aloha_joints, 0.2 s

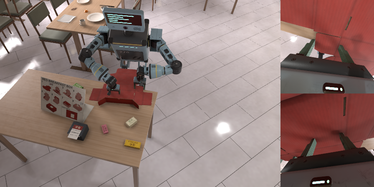R joints 129 17 -121 88 114 -69 -121, 478 -86 17, -24 -1 -97, 3 -100 1, 78. L joints 107 41 -95 125 74 -81 -93, 387 133 15, 0 -6 -100, 3 -100 6, 78. Torso joints 371. Base. Camera 1657 312 1410, -65 -9 -76, -13 99 0
[1.867, 0.710, -1.665, 2.179, 1.298, -1.416, -1.622, 0.71, 2.243, 0.291, -2.116, 1.542, 1.992, -1.205, -2.108, 0.71, 0.371, 0.000, 0.000, 0.000]

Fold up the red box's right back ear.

[1.872, 0.708, -1.653, 2.176, 1.314, -1.410, -1.627, 0.69, 2.223, 0.261, -2.138, 1.516, 1.979, -1.207, -2.092, 0.73, 0.371, 0.000, 0.000, 0.000]
